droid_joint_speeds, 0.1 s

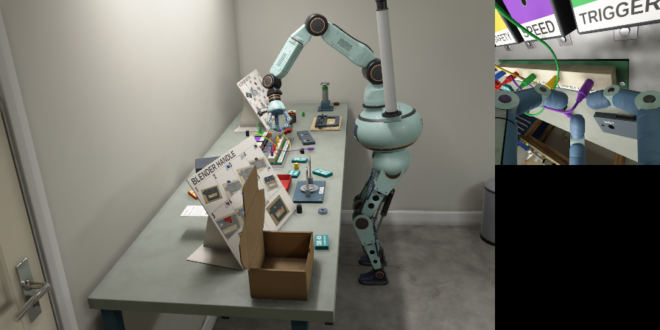R joints -12 38 101 45 49 110, 444 240 930, -18 52 -83, -70 -67 -27, 24, tips 0 -21 132, 17 10 132, -17 10 132. Torso joints 306. Base. Camera 50 2565 1629, 22 -91 -34, -97 -21 -9

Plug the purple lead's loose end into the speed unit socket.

[-0.01, -0.17, -0.01, -0.12, 0.15, 0.15, 0.79, 0.000, 0.000, 0.000, 0.000, 0.000, 0.000, 0.000, 0.000, 0.000, 0.000, 0.000, 0.000, 0.00]
